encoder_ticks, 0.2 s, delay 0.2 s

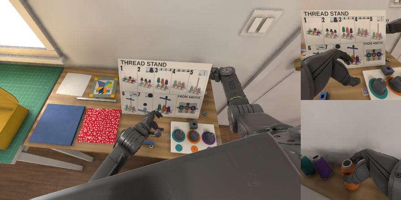R joints 26 29 7 43 85 -51 -20, 593 -394 80, 25 72 -64, 95 -32 0, 35, tips 13 16 104, 20 63 105, 5 64 105, -8 34 50, -18 33 45. L joints -3 11 -52 115 -3 -53 62, 327 -120 121, -7 -63 -77, -99 11 0, 48, tips 13 -9 105, 20 -70 106, 5 -70 105, -8 -34 56, -18 -33 50. Torso joints 850. Base. Head -15 59. Camera 118 -19 704, 49 -13 -86, -25 -97 0
2338,2382,2128,2539,3018,1467,1815,35,13,16,104,20,63,105,5,64,105,-8,34,50,-18,33,45,2011,2168,1456,3360,2015,1440,2759,48,13,-9,105,20,-70,106,5,-70,105,-8,-34,56,-18,-33,50,850,0,0,2048,1881,2722

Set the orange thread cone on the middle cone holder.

2298,2412,2124,2659,2998,1448,1925,19,14,38,99,19,51,103,4,54,102,-8,35,48,-18,34,43,2011,2169,1456,3360,2015,1440,2759,49,13,-8,105,21,-70,105,5,-70,105,-8,-34,56,-18,-33,49,850,0,0,2048,1881,2722
